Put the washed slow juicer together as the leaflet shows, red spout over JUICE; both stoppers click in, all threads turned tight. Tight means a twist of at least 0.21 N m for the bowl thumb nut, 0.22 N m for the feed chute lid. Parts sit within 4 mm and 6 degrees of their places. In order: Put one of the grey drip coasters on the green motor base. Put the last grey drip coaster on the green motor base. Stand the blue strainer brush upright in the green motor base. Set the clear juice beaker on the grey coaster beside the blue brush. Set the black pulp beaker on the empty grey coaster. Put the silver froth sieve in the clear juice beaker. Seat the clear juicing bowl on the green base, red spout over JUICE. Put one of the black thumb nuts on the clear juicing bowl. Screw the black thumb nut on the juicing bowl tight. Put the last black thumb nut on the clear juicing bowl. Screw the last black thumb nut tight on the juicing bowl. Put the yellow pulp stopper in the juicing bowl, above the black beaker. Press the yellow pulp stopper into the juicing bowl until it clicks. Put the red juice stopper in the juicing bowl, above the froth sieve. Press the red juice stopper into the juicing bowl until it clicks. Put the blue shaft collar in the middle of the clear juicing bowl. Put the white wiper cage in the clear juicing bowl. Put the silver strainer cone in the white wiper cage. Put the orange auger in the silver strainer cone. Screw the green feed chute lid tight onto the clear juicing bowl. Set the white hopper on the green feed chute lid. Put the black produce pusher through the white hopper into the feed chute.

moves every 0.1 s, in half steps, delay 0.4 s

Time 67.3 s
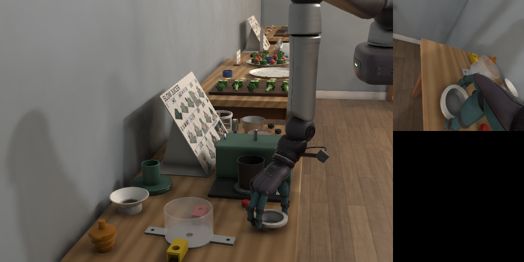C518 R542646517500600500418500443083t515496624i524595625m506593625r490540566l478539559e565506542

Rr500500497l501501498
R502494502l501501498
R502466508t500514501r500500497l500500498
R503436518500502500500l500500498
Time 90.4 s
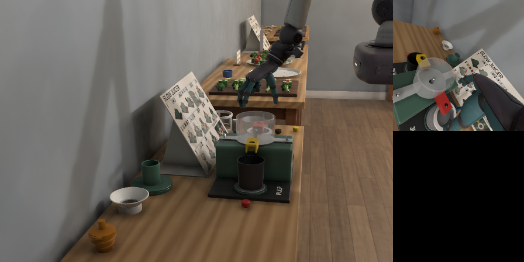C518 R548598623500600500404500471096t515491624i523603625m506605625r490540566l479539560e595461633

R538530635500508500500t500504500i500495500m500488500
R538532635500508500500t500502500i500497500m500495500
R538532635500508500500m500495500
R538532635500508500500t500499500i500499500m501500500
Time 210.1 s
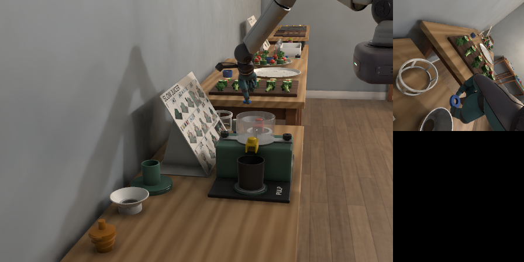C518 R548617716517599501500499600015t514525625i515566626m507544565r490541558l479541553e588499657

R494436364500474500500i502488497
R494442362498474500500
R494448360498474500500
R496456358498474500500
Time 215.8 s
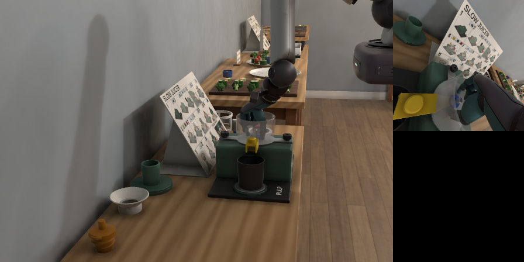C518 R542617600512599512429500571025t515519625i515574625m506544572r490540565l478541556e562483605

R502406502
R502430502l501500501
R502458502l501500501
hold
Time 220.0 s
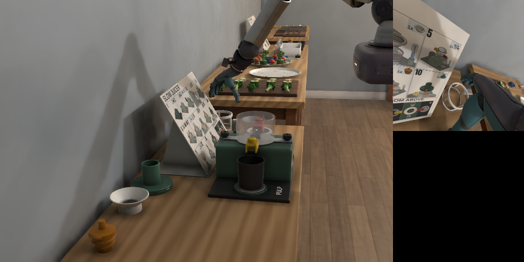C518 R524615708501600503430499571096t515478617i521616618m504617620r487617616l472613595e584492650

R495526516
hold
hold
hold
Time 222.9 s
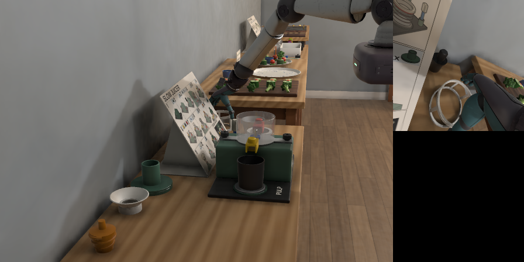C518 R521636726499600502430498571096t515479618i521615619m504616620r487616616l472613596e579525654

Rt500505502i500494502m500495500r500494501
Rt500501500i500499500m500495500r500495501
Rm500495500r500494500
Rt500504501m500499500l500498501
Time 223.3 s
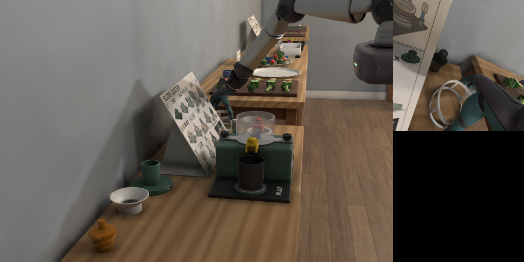C518 R521636726499600502430498571096t515482620i521609623m504608625r487610620l472606601e579525654

Rt500510503i500497501m500498500r500497500
Rt500515504i500494502m500497501
Rt500515504i500492503m500494501
Rt499512503i500491503m500493501
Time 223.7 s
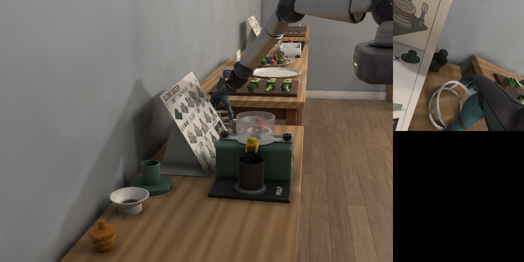C518 R521636726499600502430498571096t515482620i521607623m504603625r488602621l472601604e579525654

R502492498m500492501
R502462498
R502424498
R500384498
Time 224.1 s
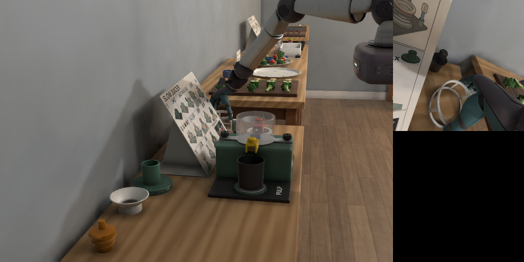C518 R521636726499600502430498571096t515487622i521608623m504605625r488601621l472600605e579525654

R502362492
R505356476498498500500
R511360456498496500500
R516380423498494500500
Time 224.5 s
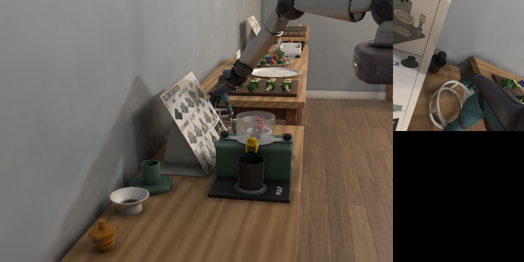C518 R521632726499600502430497571096t515486622i521607624m504604625r488600622l472600605e579521654

R521402395500492500500
R524424375500490500500
R526438363500488500500
R526448357498488500500
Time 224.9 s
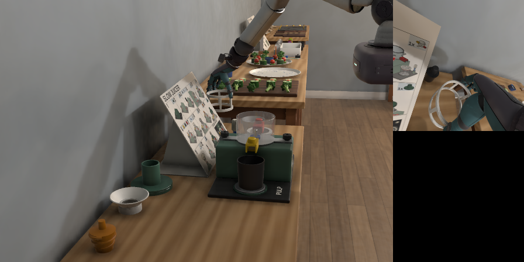C518 R521610724498600502429497570096t515486622i521607624m504604625r488600622l472600605e580500651

R525452355498488498500
R525454355498488498500e555426474
R525456353500488498500e553434472
R527460353500488500500e551442472
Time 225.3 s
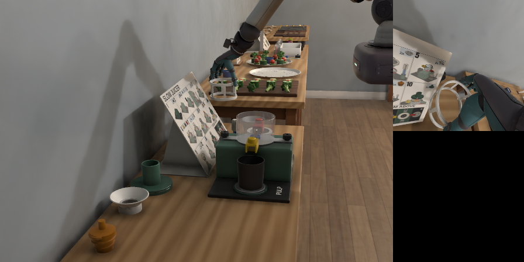C518 R524596706498600502426497567096t515486622i521607624m504604625r488600622l472600605e589480647

R529464353500488500500e541448467
R527468353498488500500e531452463
R527472351498488500500
R527478351498488500500t500511502i499490503m501492501
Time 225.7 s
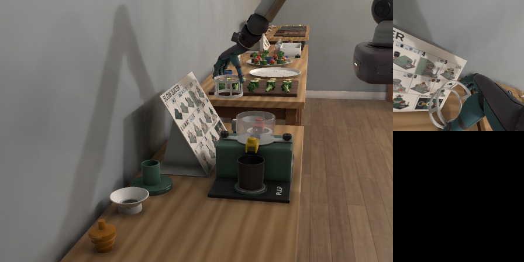C518 R528589683498600502422497562096t515486622i521607624m504604625r488600622l472600605e599467643

R527482351500488500500
R527486351500488500500
R527488351500488500500t498509502i499488504r500497501e493476458
R527492349500488498500e487482458
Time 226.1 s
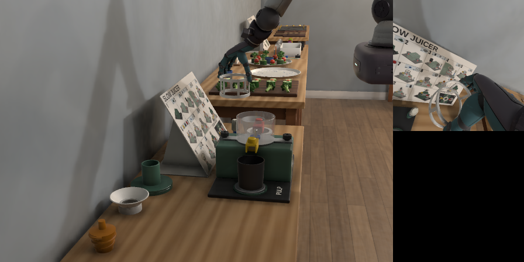C518 R532584660498600501418497557096t515486622i521607624m504605625r488600622l472600605e605459638

R527494351500488498500
R529496351498488498500t497510502r500499500
R527498355498488500500
R526508373498490500500
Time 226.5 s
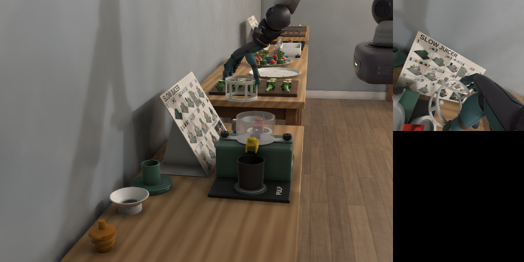C518 R536581636497600502414497552096t516487623i521609623m504605625r487601622l472600605e605454631

R521518399500492500500
R514518438
hold
hold
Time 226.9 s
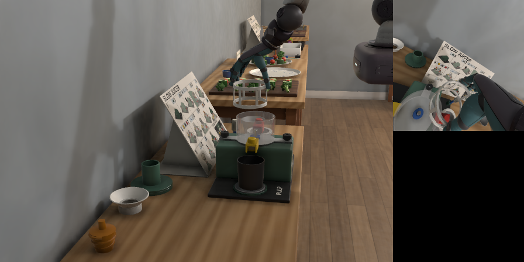C518 R540580612498600501411498546096t515486622i521607624m504604626r487599622l472600605e602452624

R504500498
hold
hold
hold
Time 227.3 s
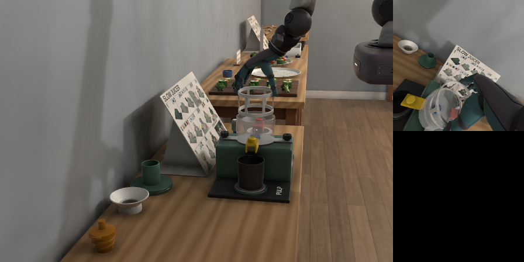C518 R542583599498600501410498543096t515486622i521607624m504604626r487600622l472600605e595454621

hold
R502500502
hold
hold
R502498502
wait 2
R500500500506500498500
R498504496510500496500
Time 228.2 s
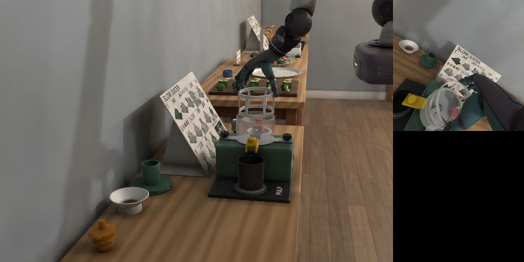C518 R542583599498600501410498543096t515486622i521607624m504604626r487600622l472600605e595454621

R496510496510500494500
R498512496
R498510494
R500508492
R502508496496500504500
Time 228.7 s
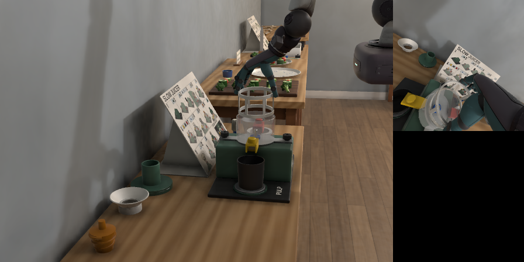C518 R542584599499600504410498543096t515486622i521607624m504604626r487600622l472600605e594454620

R504512504490500506500
R506514512484500508500
R508516516484500508500t499510502i498489503r501499500
R508512512488500506500
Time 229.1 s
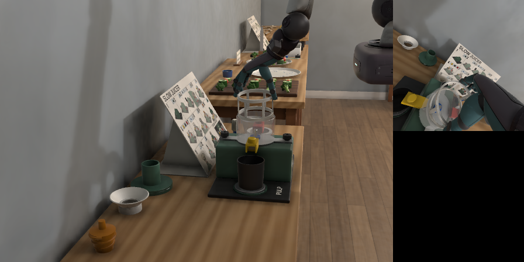C518 R541585598501600506410498543096t515486622i521607624m504604626r487600622l472600605e591456619

hold
hold
R502498502498500500500
hold
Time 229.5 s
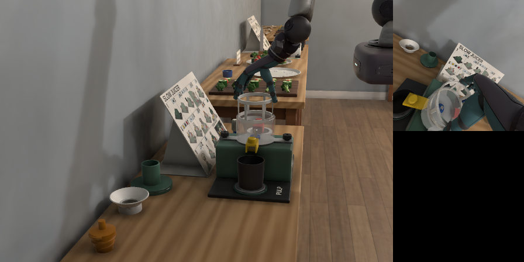C518 R542588599497600499410498543096t515486622i521607624m504604626r488600622l472600605e591458624

R502498502
hold
hold
R502528500e475534523
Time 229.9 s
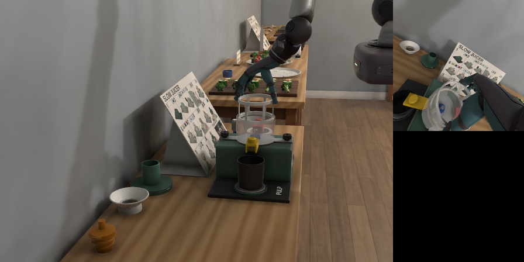C518 R542588599496600497410498543096t515485622i521607624m504604626r488599622l472600605e591460627

R502554500e453562535
R502566500e443576540
R502558500e453566529
R504536500e471544517
hold
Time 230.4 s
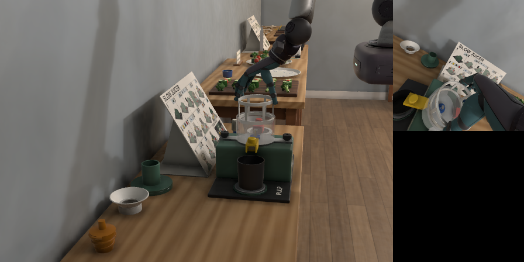C518 R542590599496600496410498543096t515485622i521607624m504604626r488599622l472600605e591460627

hold
R502502500
hold
hold
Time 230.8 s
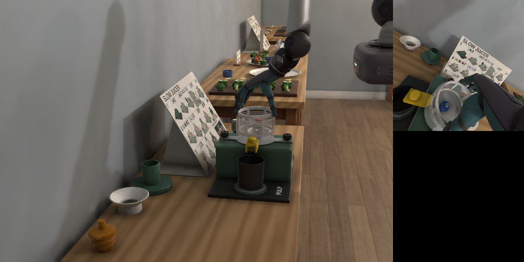C518 R542599599496600496410498543096t515485622i521607624m504604626r488599622l472600605e583471633

Rt499505501i499495502m501497500r500499500
Rt500501500i500501500m500501500r500501500
Rt500498500i500503499m500502500r500502500l500502499
Rt500496499i500504498m500504499r500504500l500505497
Rt500492496i500512493m500511494r500513496l501509495
Rt500492495i500509494m500512493r500513496l500508495
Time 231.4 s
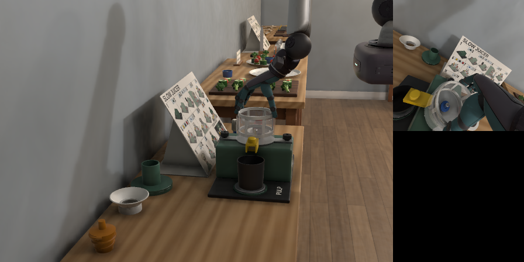C518 R542599599496600497410497543096t515485622i521607624m504604626r488599622l472600605e582472633

Rt500497497i500505497m500507496l500506496
Rt500501500i500499499m501500500
R502498500t501503501m500497502r500501499l500502498
hold
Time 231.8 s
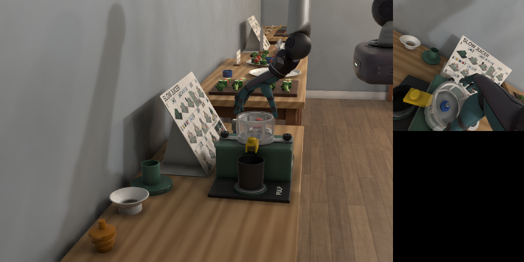C518 R542600599496600496410498543096t515481620i521610622m504609624r488605621l472604602e582472633

R502492500t499501501i501503498
R502484500t499500500i501503497
R502480500
Ri500502498
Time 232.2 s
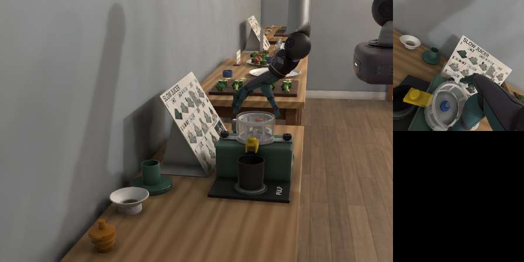C518 R542600599496600496410498543096t516479618i520611622m504615620r488614618l472610598e582472633

hold
R502496500
hold
hold
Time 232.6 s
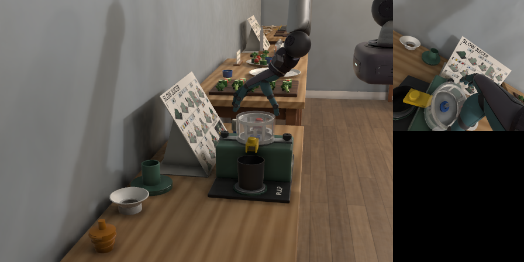C518 R542598599496600496410498543096t515480619i521612621m504614621r488614617l472611597e584470632

R505482524
R508470552502502500500
R513474592502504500500e569464528
R516492620502506498500e574480548
R516508640500506498500
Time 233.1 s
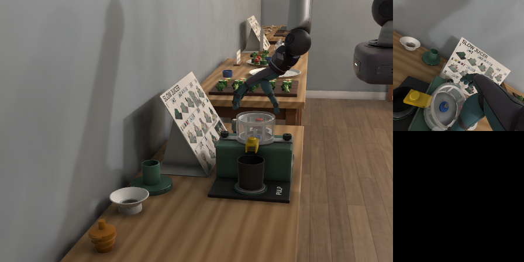C518 R542597599496600496410498543096t515480619i521613620m504614621r488614617l472611597e584469632

R517516648500506498500
R519520649502506498500
R521524647502508498500
R521530647502508498500
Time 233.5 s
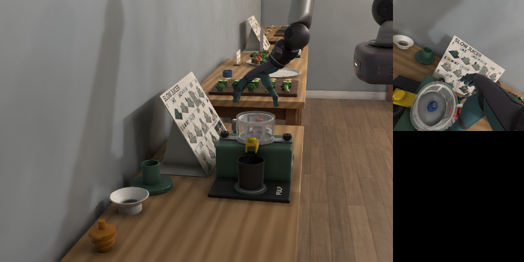C518 R543594610496600497410498544096t515480619i521613620m504614621r488614617l472611597e593464635

R519534645502508500500e554538564
R519540645502508500500e552548566
R518546641502506500500e548554565
R518552639502506498500e540562561
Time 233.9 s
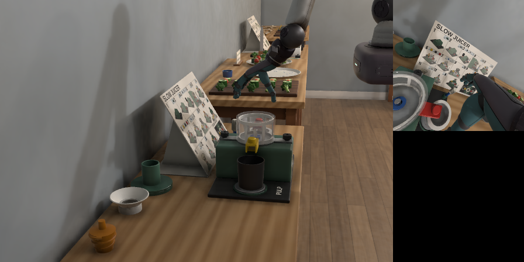C518 R546597634498600498412499547096t515480619i521613620m504614621r488614617l472611597e604465645

R518558637502506498500e536566557
R516560636502508498500
R516564634
R516564634504506500500
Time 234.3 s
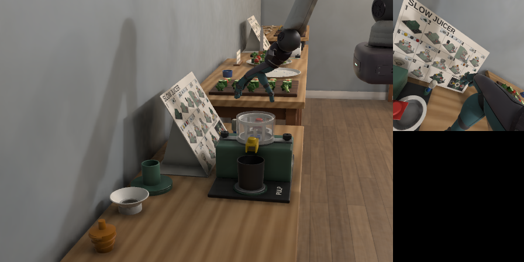C518 R548603658498600498414499551096t515480619i521613620m504614621r488614617l472611597e612472655

R518566630504506500500
R516560620502506500500
R515550602502506500500
R510532568
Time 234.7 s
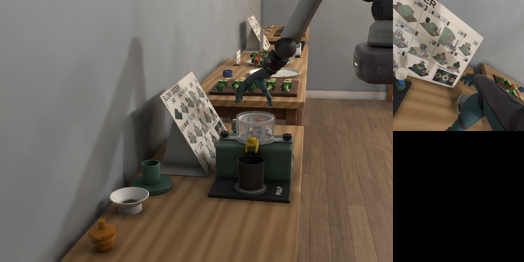C518 R550613680500600499416500554096t515480619i521613620m504614621r488614617l472611597e617483663

R507516534
hold
hold
hold
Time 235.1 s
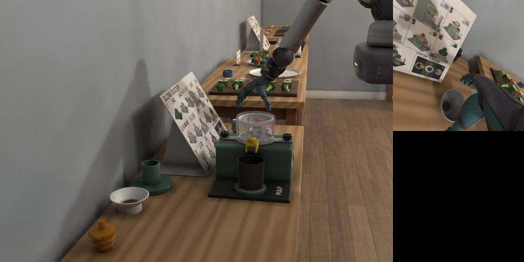C518 R553623700500600500417500556096t515480619i521613620m504614621r488614617l472611597e620496670

hold
hold
hold
R500496496
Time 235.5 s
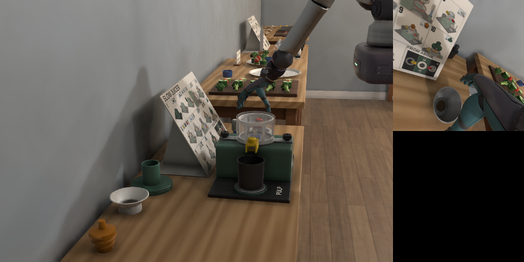C518 R553625704500600500418500557096t515480619i521613620m504614621r488614617l472611597e621499671

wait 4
Rt500501501i500499501r500498501
Rt500503502i501497502m501498501r500478503l500492505
Rt500506504i502494504m502495503r500445492l502464510
Rt500507504i502494504m502493504r502431462l506434492
Rr502452450l506438463
Ri501497501r502480462l506466454
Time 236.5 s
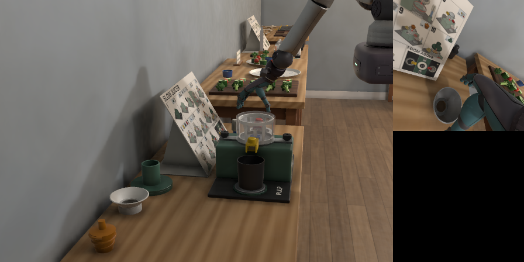C518 R553625704500600500418500557096t515480619i521613620m504614621r488614617l472611597e621499671

Rl502492472
Rr501499496
Rl500500498
Rr500500498l500500498
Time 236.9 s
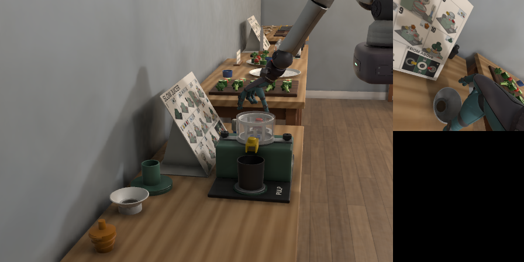C518 R553625704500600500418500557096t515487623i523607624m506608625r489543586l477546591e621499671

Rr500500498
R502508496r500500498l500500498
R500526496r500500498
R500540496500502498500r500500498
R500548498
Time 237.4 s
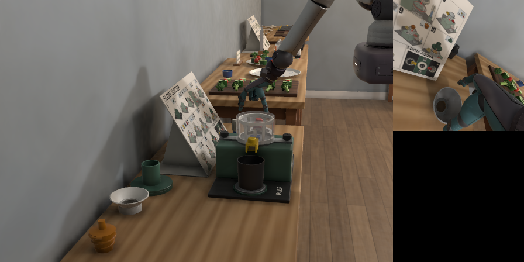C518 R553625704500600500418500557096t515488623i523602625m506607625r490540569l479539562e621499671

R502542498
R502534498
R502522498
R502512498
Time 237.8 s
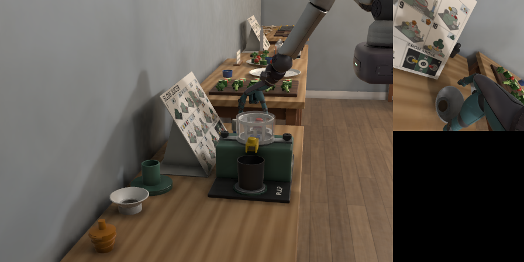C518 R553629704500600500418500557096t515488623i523602625m506607625r490540567l478539560e620502672

hold
Ri500504499
Ri500505498
Ri500504499
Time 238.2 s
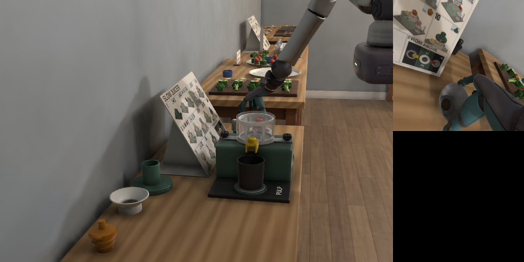C518 R553635704501600500418501558096t515488623i523602625m506607625r490540566l478539560e619507673

Ri500501500
hold
hold
Rt500510501i500494501m501495500
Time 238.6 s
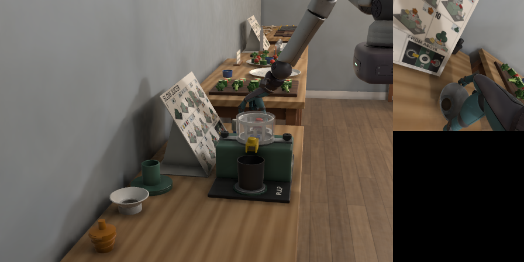C518 R553635704501600500418501558096t515488623i524606624m506607625r490540566l478539560e619508673

Ri500492501
Ri500492501m500495500
Rt500501500i500499500m500495500
Rm500495500
Rt500504501i500497501m500499500
Rt500511501i500494501m500499500r500500499l500501499
